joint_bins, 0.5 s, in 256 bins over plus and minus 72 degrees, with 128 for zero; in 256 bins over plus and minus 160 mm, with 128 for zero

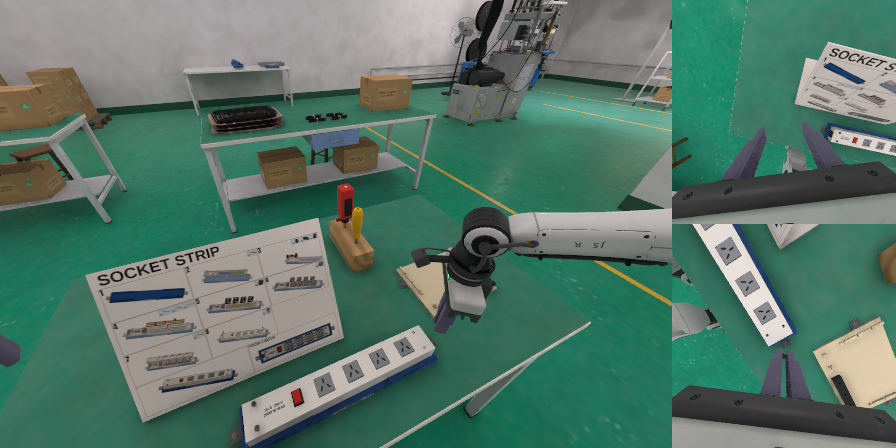R joints 99 67 -117 118 -96 72 -10, 382 -311 892, 0 0 -100, 88 -48 0, 8. L joints 100 74 -74 119 106 -111 -101, 350 340 1108, 0 0 -100, 51 -86 0, 67. Torso joints 408. Base. Camera 154 -21 1390, 77 -19 -61, -24 -97 0

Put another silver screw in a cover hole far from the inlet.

123 121 128 136 122 126 155 0 128 128 128 128 128 128 128 134 128 128 128 128
